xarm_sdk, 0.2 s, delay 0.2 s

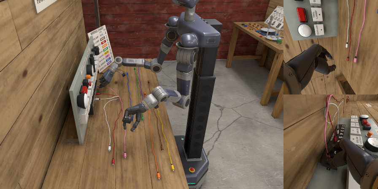R 633 -142 877, 76 3 -65, -4 100 0, 2, tips 18 35 124, 17 57 125, 6 45 63, -10 43 55, -22 42 50. L 420 491 973, 33 69 -65, -90 43 0, 13, tips 15 -27 124, 15 -66 125, 6 -44 74, -10 -40 66, -21 -39 60. Base. Camera 408 1407 1733, -5 -85 -52, -100 6 0
right.set_servo_cartesian([633.1, -142.2, 877.2, 179.8, 49.7, -178.1])
right.set_gripper_position(17)
right.move_thumb(18.4, 34.5, 123.9)
right.move_index(17.4, 57.5, 125.4)
right.move_middle(6.5, 45.4, 62.8)
right.move_ring(-10.0, 43.2, 55.4)
right.move_little(-22.0, 42.0, 50.4)
left.set_servo_cartesian([419.7, 491.1, 973.2, -179.7, 49.7, -114.9])
left.set_gripper_position(112)
left.move_thumb(15.0, -27.2, 124.4)
left.move_index(15.1, -66.0, 125.2)
left.move_middle(6.2, -43.8, 74.2)
left.move_ring(-9.9, -40.5, 65.8)
left.move_little(-21.3, -39.0, 59.7)
base.move(0.0, 0.0, 0.0)

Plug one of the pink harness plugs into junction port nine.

right.set_servo_cartesian([638.6, -143.7, 878.7, 179.9, 50.0, -178.2])
right.set_gripper_position(0)
right.move_thumb(18.0, 49.7, 118.7)
right.move_index(19.1, 41.6, 119.2)
right.move_middle(6.5, 45.5, 62.9)
right.move_ring(-10.1, 43.5, 55.3)
right.move_little(-21.4, 41.5, 50.7)
left.set_servo_cartesian([420.5, 491.0, 973.0, -179.7, 49.6, -115.0])
left.move_thumb(14.8, -26.8, 124.1)
left.move_index(14.4, -66.3, 125.0)
left.move_middle(6.1, -43.5, 74.8)
left.move_ring(-9.9, -40.5, 65.9)
left.move_little(-21.1, -39.0, 59.8)
base.move(0.1, 0.0, 0.0)
